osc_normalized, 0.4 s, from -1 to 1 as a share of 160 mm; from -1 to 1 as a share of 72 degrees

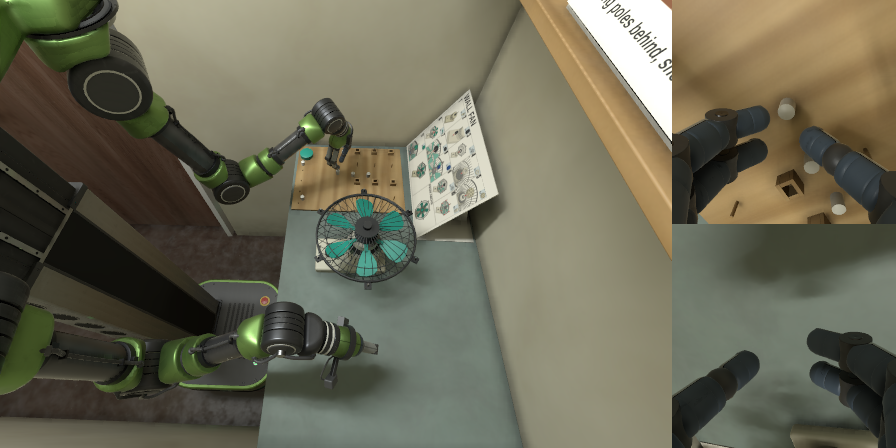R 544 -158 136, 34 7 -94, -93 18 -32, 30, tips 0 -24 146, 12 23 147, -12 23 147. L 488 466 71, -6 -7 -100, 60 79 -9, 19, tips 0 19 145, 12 -17 146, -12 -17 146. Base. Camera 498 -269 877, -1 51 -86, 100 3 0

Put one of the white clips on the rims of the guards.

[0.000, 0.000, 0.000, 0.000, 0.000, 0.000, 0.52, 0.000, 0.000, 0.000, 0.000, 0.000, 0.000, 0.000, 0.000, 0.000, 0.003, -0.004, -0.128, 0.000, 0.000, 0.000, 0.69, 0.000, 0.000, 0.000, 0.000, 0.000, 0.000, 0.000, 0.000, 0.000, 0.000, 0.000, 0.000]
